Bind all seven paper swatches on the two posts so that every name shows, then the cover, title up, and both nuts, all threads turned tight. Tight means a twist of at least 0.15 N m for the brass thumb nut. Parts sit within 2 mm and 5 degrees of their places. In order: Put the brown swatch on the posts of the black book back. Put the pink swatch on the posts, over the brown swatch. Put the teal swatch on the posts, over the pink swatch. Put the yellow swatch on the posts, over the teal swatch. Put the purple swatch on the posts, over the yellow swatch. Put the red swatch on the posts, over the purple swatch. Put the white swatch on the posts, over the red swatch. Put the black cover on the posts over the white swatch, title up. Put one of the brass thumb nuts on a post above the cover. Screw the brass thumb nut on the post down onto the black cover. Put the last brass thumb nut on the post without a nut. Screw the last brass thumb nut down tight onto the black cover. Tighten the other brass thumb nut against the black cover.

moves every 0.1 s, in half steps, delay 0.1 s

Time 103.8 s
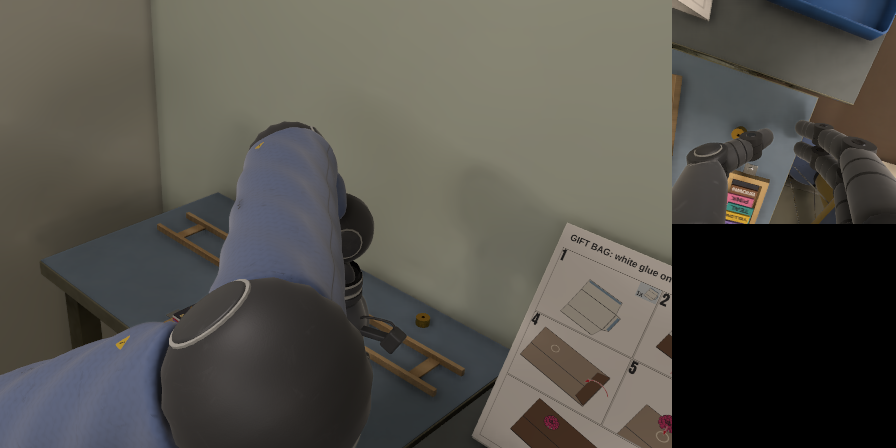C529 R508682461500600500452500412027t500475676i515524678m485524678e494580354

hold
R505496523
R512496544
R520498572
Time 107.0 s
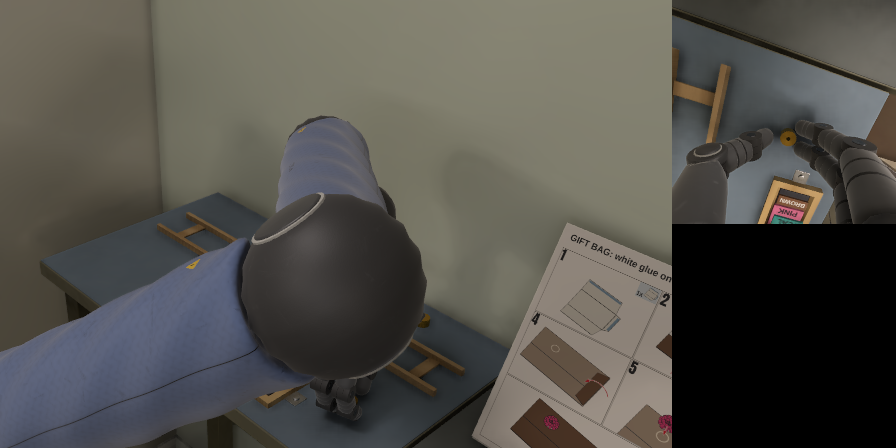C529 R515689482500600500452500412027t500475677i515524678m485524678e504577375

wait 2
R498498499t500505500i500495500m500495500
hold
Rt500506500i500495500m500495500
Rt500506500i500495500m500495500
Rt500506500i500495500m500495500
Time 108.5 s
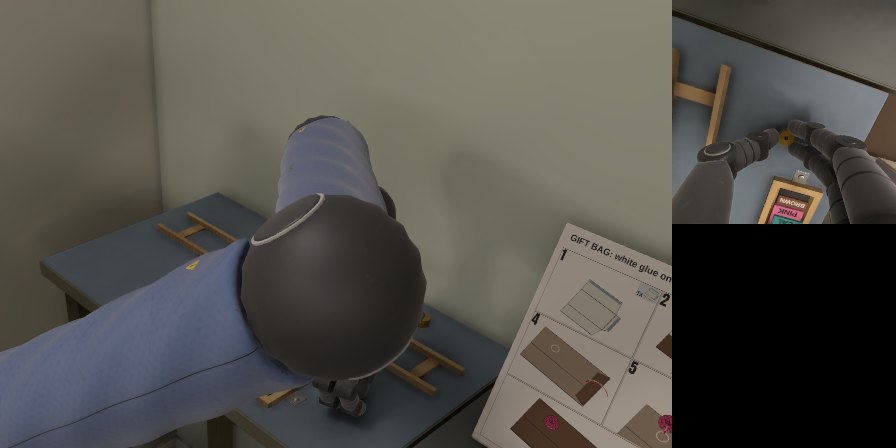C529 R515688482500600500452500412009t500483677i515514678m485516678e503577375

hold
R497498501t500508497
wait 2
R497494501
R497486501
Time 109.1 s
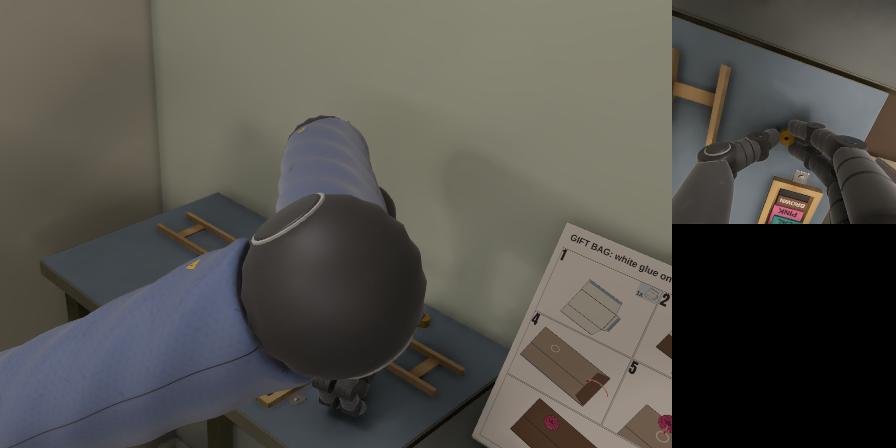C529 R515688482500600500452500412009t500483677i515514677m485516678e503577375

R497474501
R493464502500498500500
R476452513500492500500
R455444527501488498500
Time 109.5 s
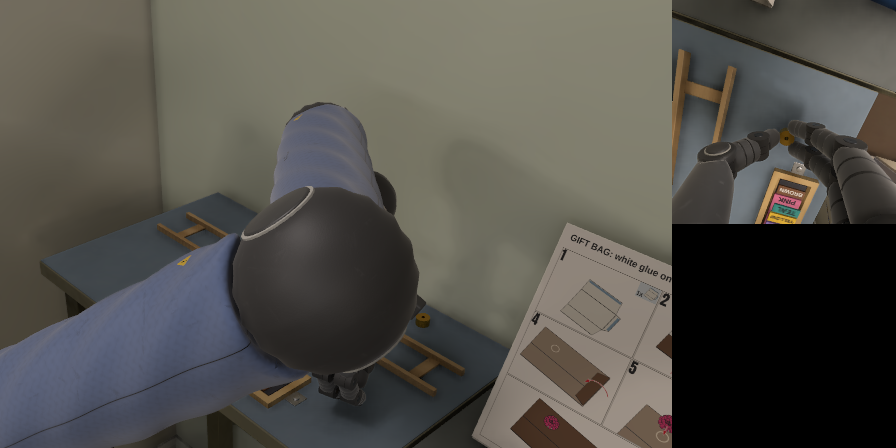C529 R514682483500600500454500411009t500483677i515514677m485516678e501574375

R434450539498482499500e478462528
R423464546498478499500e481462538
R417478550500476500500e488470540
R417490550501476503500e496480541
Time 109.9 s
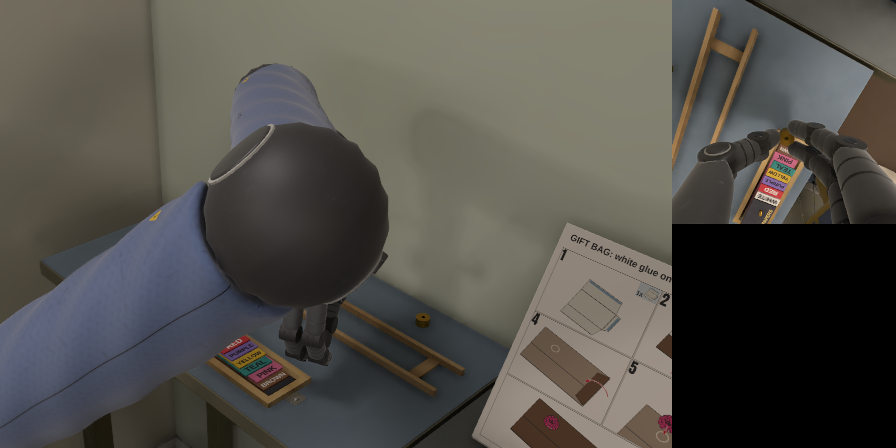C529 R498674492501600500468500405009t500483677i515514677m485516678e496566383

R418496548501476503500e497484546
R418500548499476502500e498484548
R415500549499476502500e497484552
R415500549501476503500e496484554
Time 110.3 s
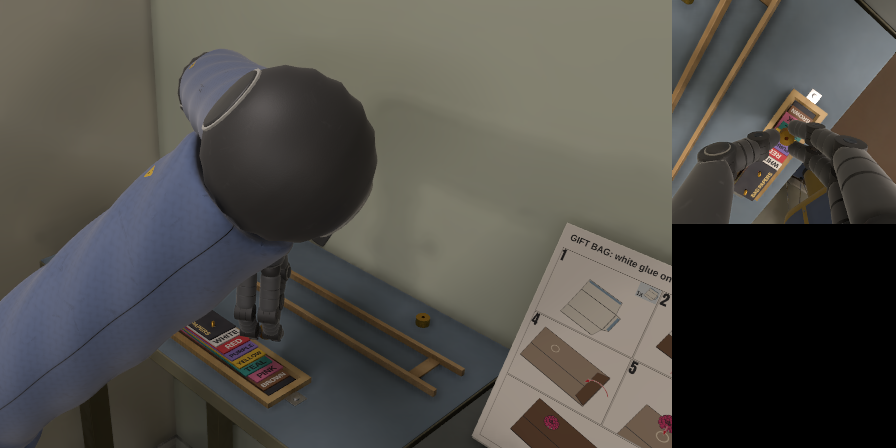C529 R481674502501600499485499401009t500483677i515514677m485516678e495561395

R417502550502476501500e496486554
R420504549502478501500e498488556
R433508541501482503500e500494549
R450510529501486503500
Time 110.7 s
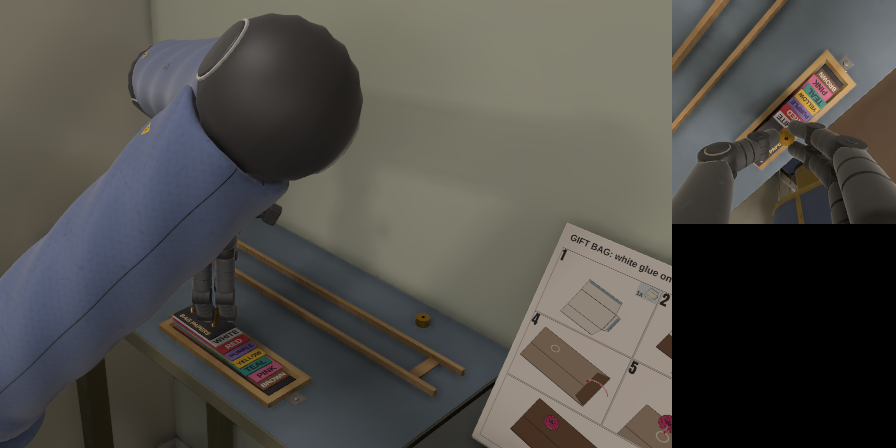C529 R465675511501600499501499400009t500483677i515514677m485516678e492556408

R474506514501492503500
R490502505
hold
hold
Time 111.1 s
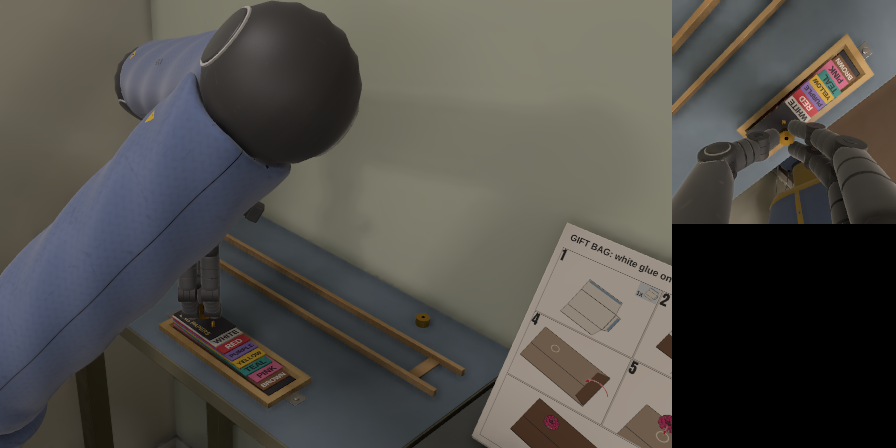C529 R462676513500600500504500400009t500483677i515514677m485516678e493557411

hold
R501498503
R507500504
R509502505
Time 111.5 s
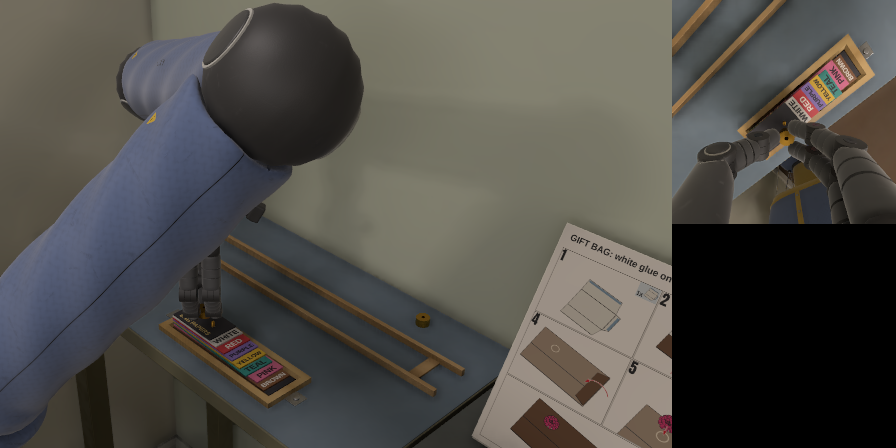C529 R463676513500600500504500400009t500483677i515514677m485516678e493557411

R507502504
R507502504
R505504504
R501506503
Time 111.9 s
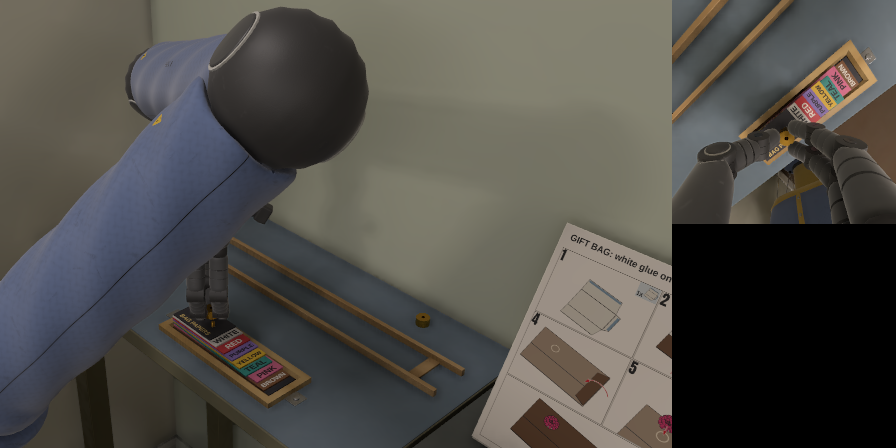C529 R465677514500600500504500400009t500483677i515514677m485516678e494558411

R500506500
R498506499
R497506501
R497508501
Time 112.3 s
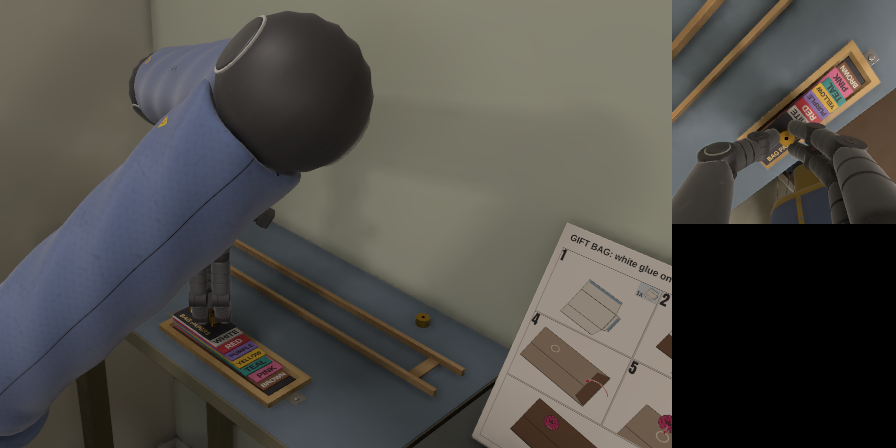C529 R466679514500600500504500400009t500483677i515514677m485516678e495559412

R497508501
R497498501
hold
hold
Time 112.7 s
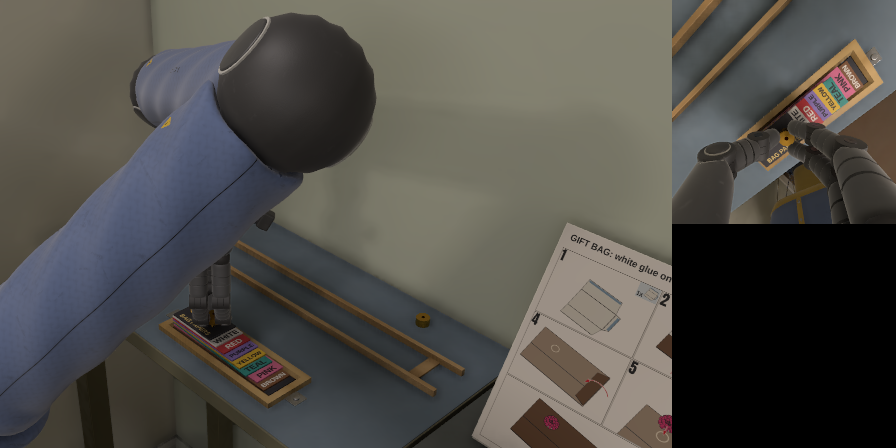C529 R466680514500600500504500400009t500483677i515514677m485516678e496559412

hold
hold
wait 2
R496498499
R496498499500506500500
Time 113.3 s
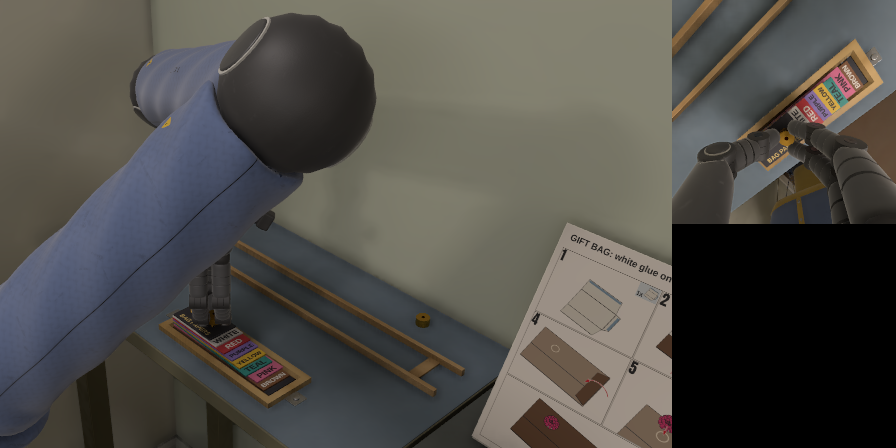C529 R466680514500600500504500400009t500483677i515514677m485516678e496559412

R498498499500538500500
R501498498501572498500e510510497
R501498498501588498500
R499498497500590500500e511510493
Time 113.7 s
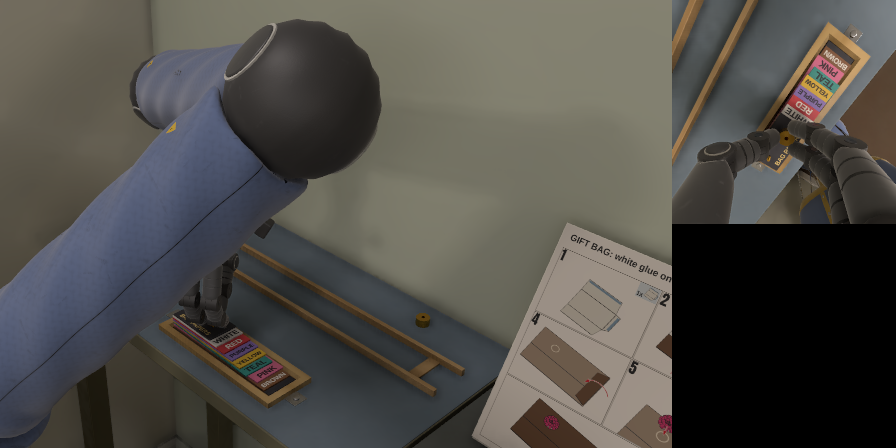C529 R466680514501600500461500408009t500483677i515514677m485516678e497561412

R499498497500590500500
R497498497500592500500e511510493
R497498497501592498500
R497498497501592498500e511510493
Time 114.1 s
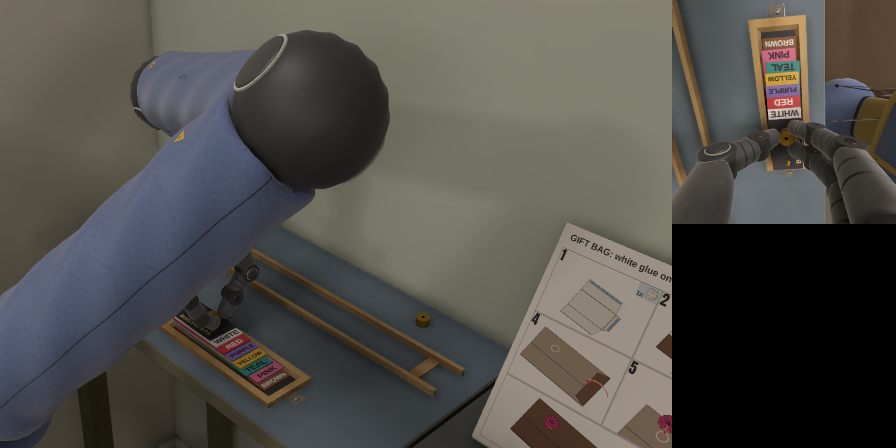C529 R466680513500600500412500452009t500483677i515514677m485516678e499562411

R497498497502592501500
R495498496502592501500e511510493
R495498496500590500500
R494498500500590500500
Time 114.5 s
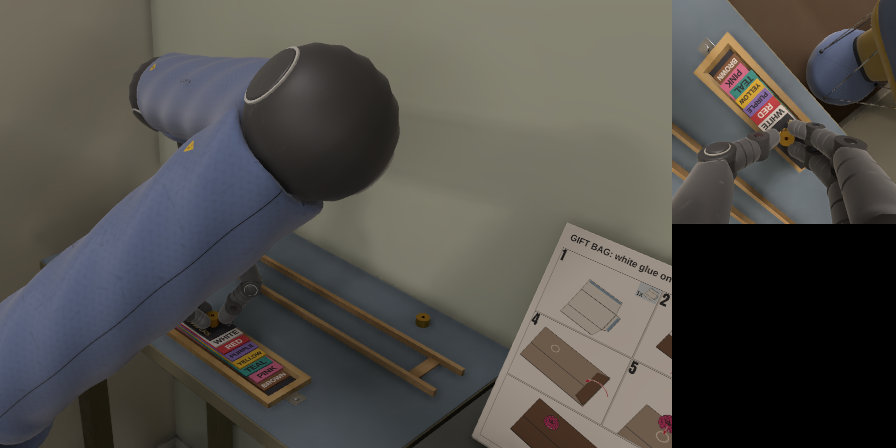C529 R466679512500600500402500518009t500483677i515514677m485516678e501564411

R494498500500590500500e509510499
R494498498500592500500
R494498500501592498500e507508498
R493498502501592498500
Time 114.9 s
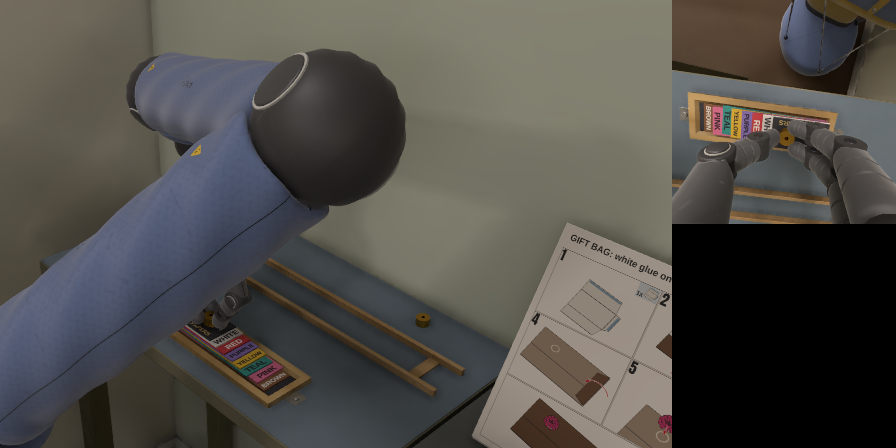C529 R465680512500600500434500575009t500483677i515514677m485516678e502566411

R493498502500590500500e508508501
R495498502502592501500
R495498502502592501500e510510497
R495498502500592500500
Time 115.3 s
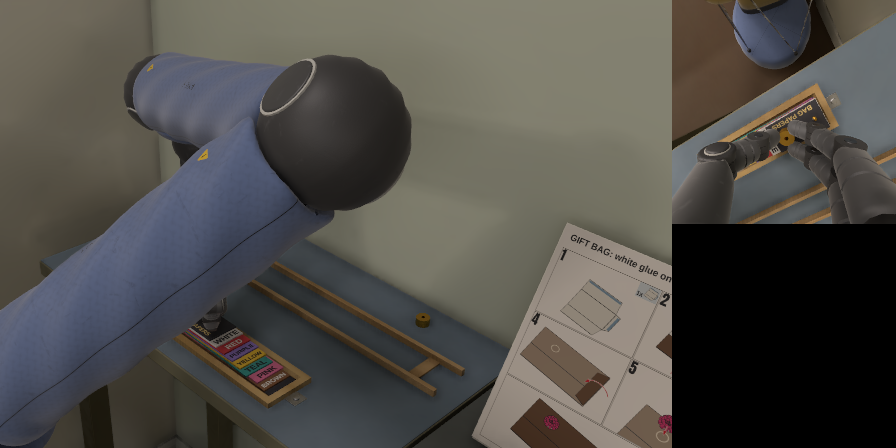C529 R464680512500600500496500600009t500483677i515514677m485516678e503567412

R495498502500592500500e508508503
R497498503501584498500
R497498501503554499500
hold
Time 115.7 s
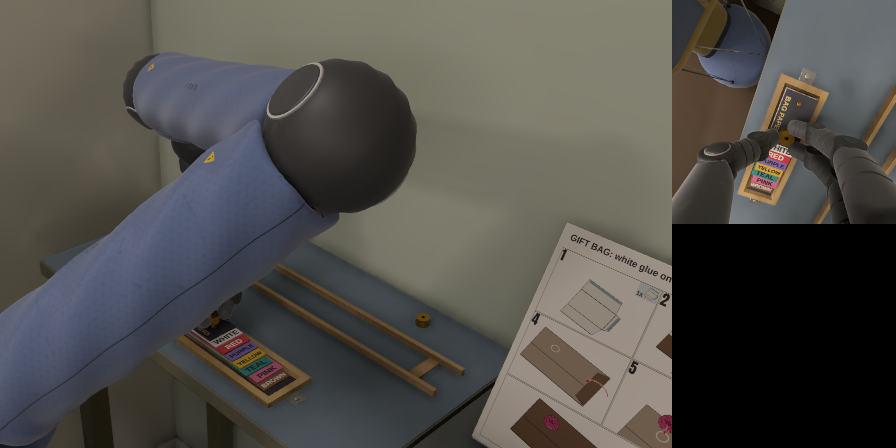C529 R464680513500600500550500587009t500483677i515514677m485516678e505568413

R497498501500504500500
hold
hold
Rt500506497i500497499m500494498
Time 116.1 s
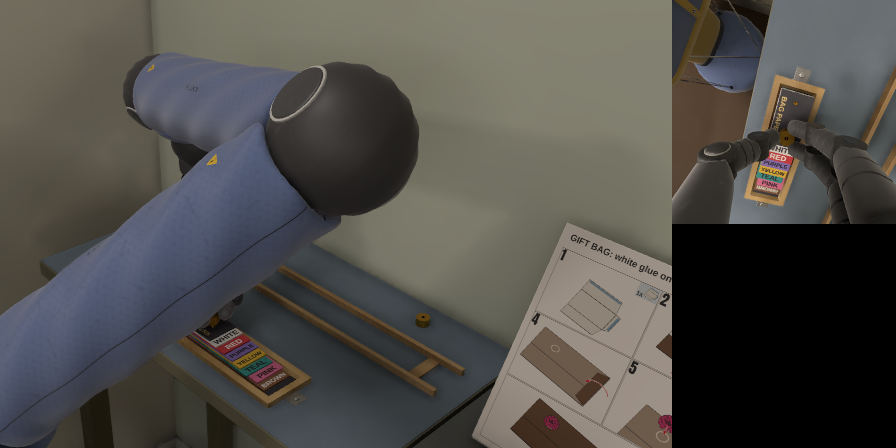C529 R464680513500600500552500586009t500483677i515514677m485516678e505568413

Rt500502500i500499500m500498500
Rt500499500i500501500m500501500
Rt500498500i500502500m500502500
Rt500497500i500503500m500503500
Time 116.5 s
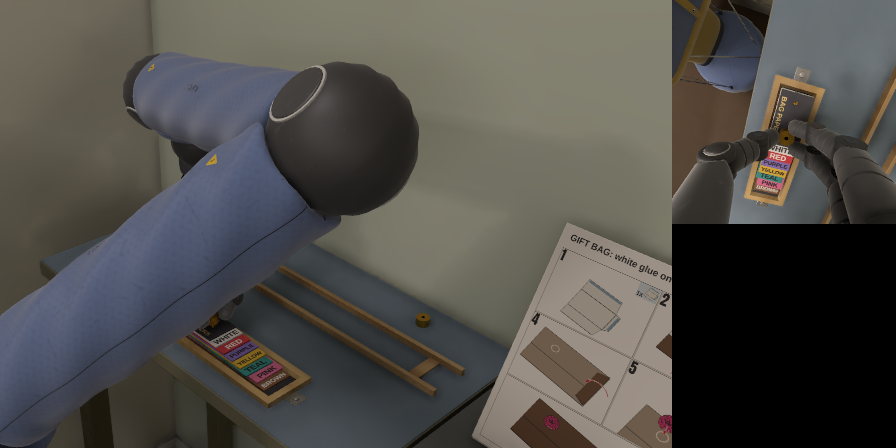C529 R464679513500600500551500586012t500482677i515515678m485518678e505568413

hold
Rt500499500i500502500
hold
Rt500499500i500501500m500499500
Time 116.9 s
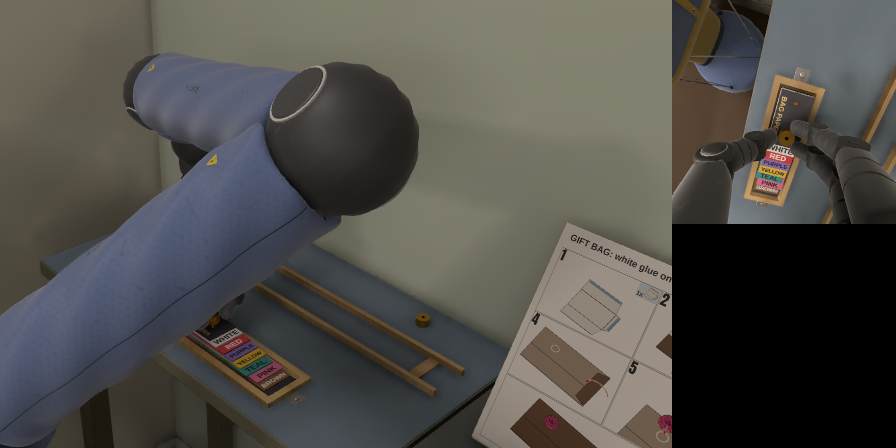C529 R464680513500600500551500586016t500480677i515518678m485520678e505568413

hold
R497498501500494500500
R498498499500462500500i500501501m500501500e498498493
R498496499500426500500m500501500
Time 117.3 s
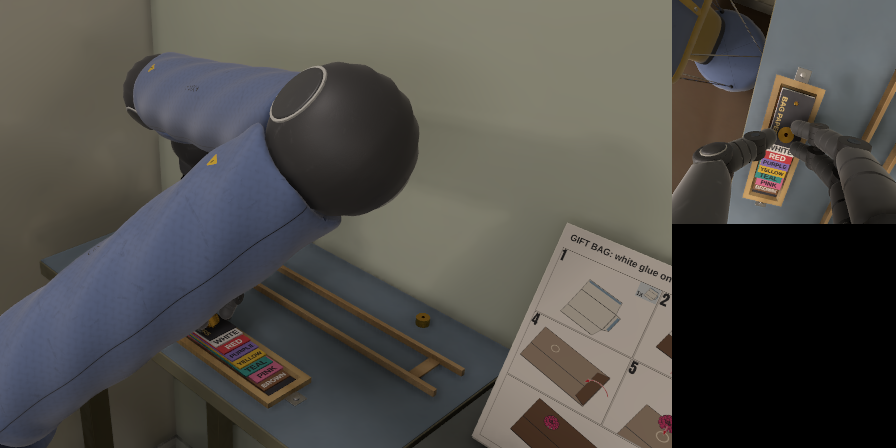C529 R464680513500600500541500591017t500479677i515518678m485519678e504568413

R498496499498408499500i500501500e494494492
R501498498498406499500
R501496498498406499500e494494492
R502496501498406499500
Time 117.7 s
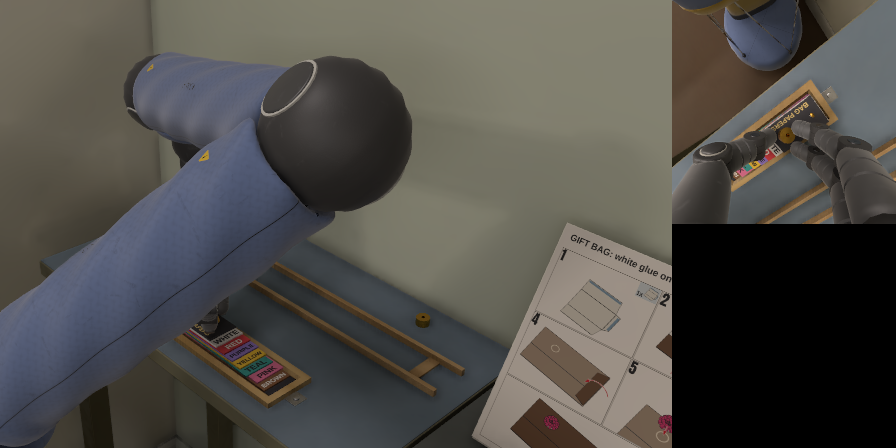C529 R464679512500600500475500597018t500479677i515519678m485520678e503567412

R500498500498404499500e494494494
R500500500500406500500
R500498500500406500500e494494492
R501498503498406499500
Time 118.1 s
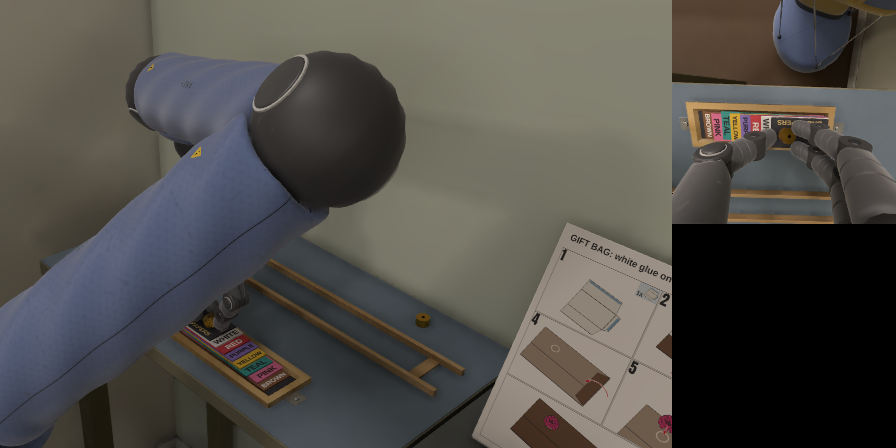C529 R465679512500600500418500557018t500479677i515519678m485520678e501565411

R501498504498406499500e494494500
R501498504498406499500
R499498502500404500500e493494496
R499498504500402500500
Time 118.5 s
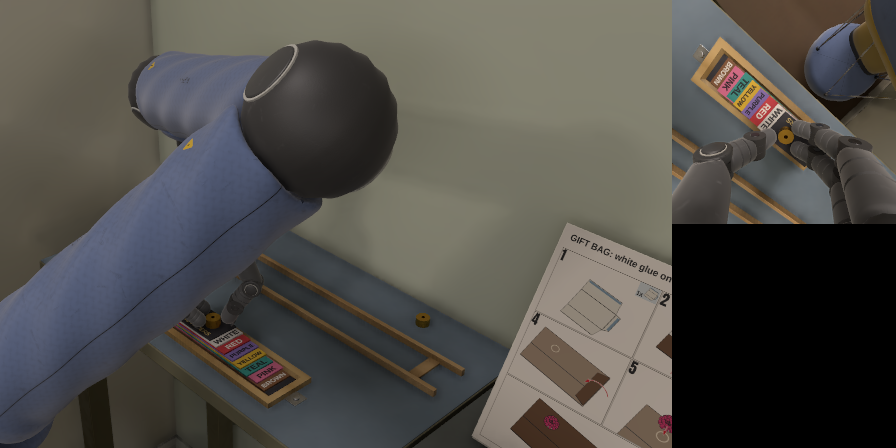C529 R466679513500600500400500491018t500479677i515519678m485520678e500563411

R499498504498402499500e494494500
R499498504498400499500
R496498505498400499500e494492500
R494498504500402500500
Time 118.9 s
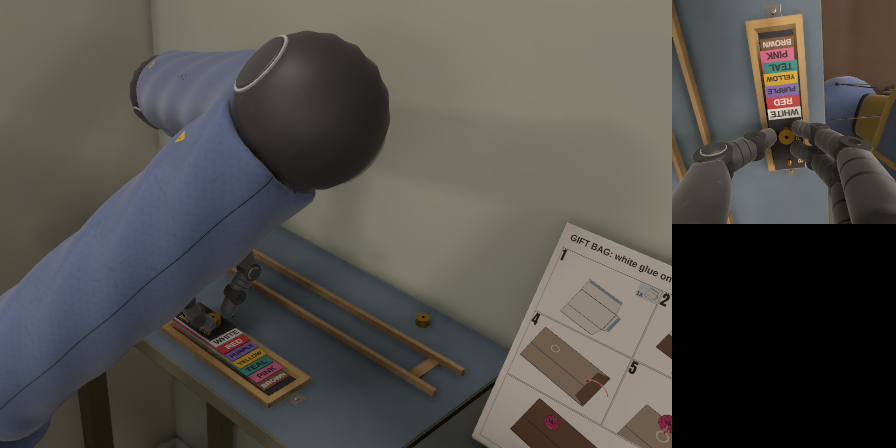C529 R466680513500600500432500427018t500479677i515519678m485520678e498562412

R494498504500402500500e492492499
R495500502500402500500
R495500502498400499500e492492499
R495500502498400499500
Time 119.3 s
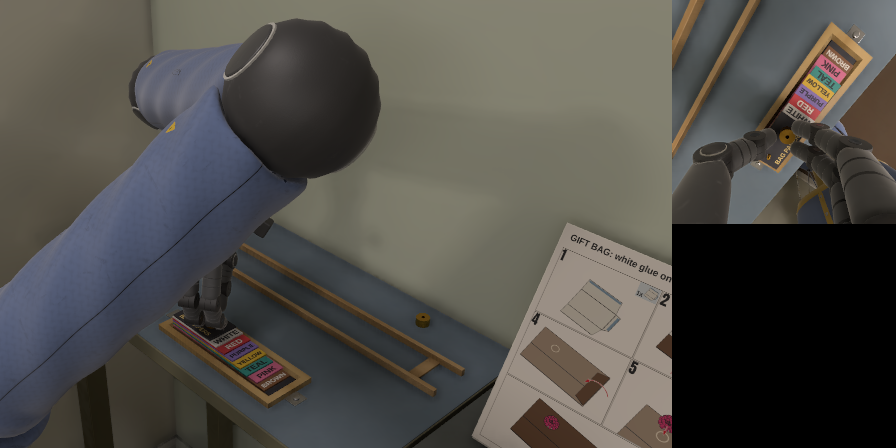C529 R465680514500600500498500400018t500479677i515519678m485520678e496560412

R495498502498400499500e490490499
R493498502500402500500
R494498500500400500500e491492495
R496498501500402500500
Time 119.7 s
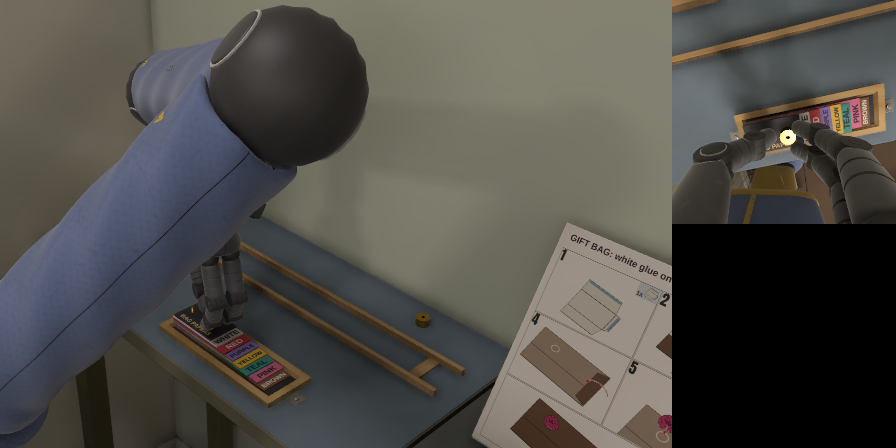C529 R465680514500600500566500425018t500479677i515519678m485520678e494557413

R494498500498402499500e491492497
R494500498498400499500
R494500498497400501500e491492495
R496500499499402502500
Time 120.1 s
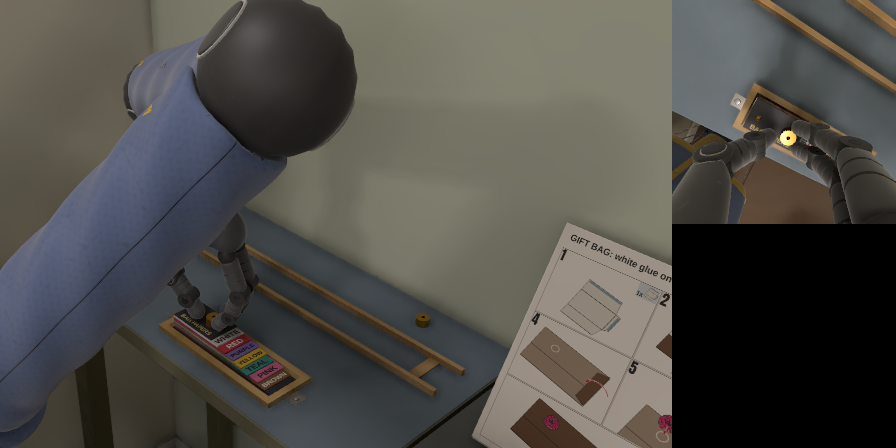C529 R464680514500600500599500488018t500479677i515519678m485520678e491555412

R496500499500400500500m500499500e493492496
R497500497500400500500
R494500498498418499500
R496500499498458499500e496498499
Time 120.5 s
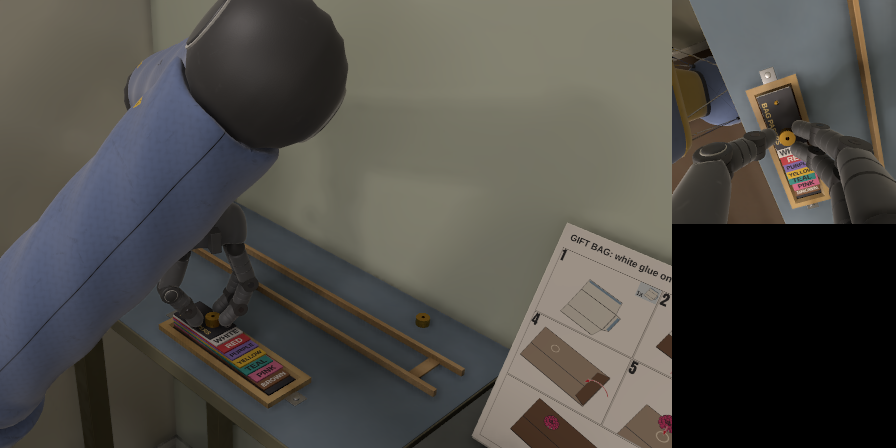C529 R464681513500600500584500554018t500479677i515519678m485520678e490554412

R497498501500488500500
hold
hold
hold
